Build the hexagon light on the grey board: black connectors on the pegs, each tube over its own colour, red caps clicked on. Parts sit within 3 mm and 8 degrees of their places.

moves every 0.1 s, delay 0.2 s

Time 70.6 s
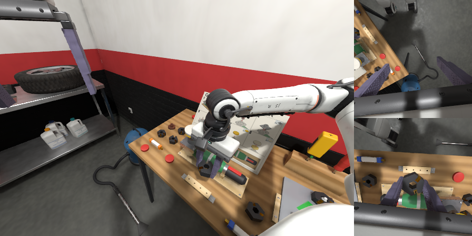C534 R525595314500600500431500572051e600524314 L434521308500600500410500456128e422472237 E474534

B500500423
B500500421
B500500420
B500500419
B500500417
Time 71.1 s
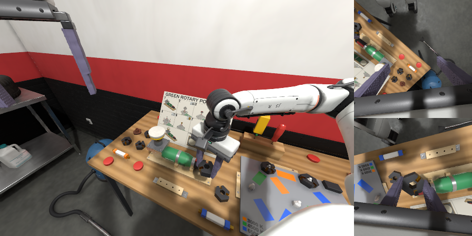C534 R525595314500600500431500572051e603524311 L434521308500600500410500456128e423472239 E474534

B500500416
B500500416
B500500416
B500500417
B500500417
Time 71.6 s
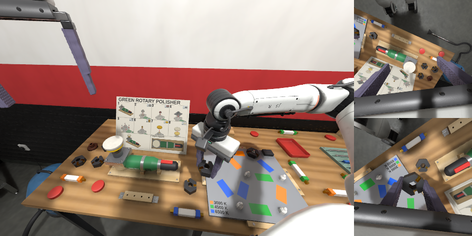C534 R525595314500600500431500572051e600524314 L434521308500600500410500456128e422472237 E474534

B500500418
B500500419
B500500420
B500500422
B500500424
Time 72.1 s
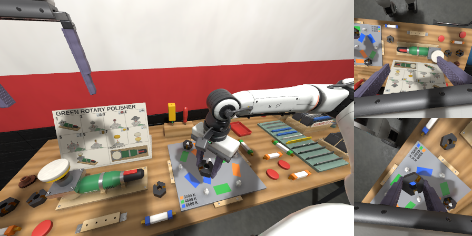C534 R525595314500600500431500572051e600524314 L434521308500600500410500456128e422472237 E474534

B500500427
B500500430
B500500432
B500500435
B500500439
